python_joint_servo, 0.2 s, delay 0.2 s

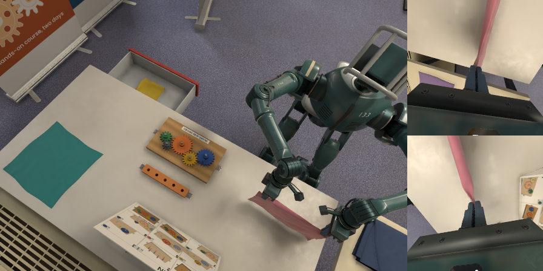R joints 112 24 -100 71 -81 86 -41, 595 -135 970, 25 -1 -97, 97 -6 25, 4. L joints 113 20 -104 67 -78 82 -48, 603 111 968, 25 -2 -97, -97 5 -25, 2. Torso joints 256. Base. Camera 934 -277 1955, -40 -17 -90, -51 86 6
right.servo_j([1.951, 0.412, -1.752, 1.232, -1.421, 1.493, -0.707])
right.gripper.move(0.004)
left.servo_j([1.969, 0.346, -1.807, 1.168, -1.355, 1.436, -0.830])
left.gripper.move(0.002)
torso.move(0.256)
base.move(0.000, 0.000, 0.000)

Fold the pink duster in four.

right.servo_j([1.967, 0.462, -1.801, 1.358, -1.479, 1.381, -0.661])
right.gripper.move(0.006)
left.servo_j([1.982, 0.403, -1.834, 1.323, -1.432, 1.350, -0.697])
left.gripper.move(0.000)
torso.move(0.254)
